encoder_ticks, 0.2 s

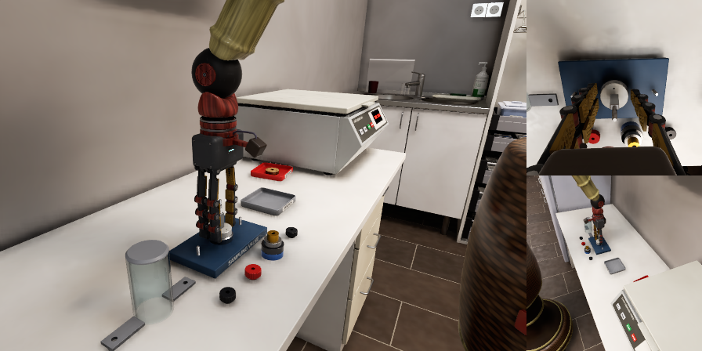R joints 45 33 38 78 0 31 9, 458 -422 805, 0 -1 -100, -80 -60 0, 53. Torso joints 263. Base. Camera 620 134 1112, -39 -86 -34, -91 40 2
2556,2421,2477,2940,2043,2396,2149,53,263,0,0,2048

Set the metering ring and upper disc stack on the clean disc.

2555,2394,2470,2955,2043,2415,2150,53,263,0,0,2048
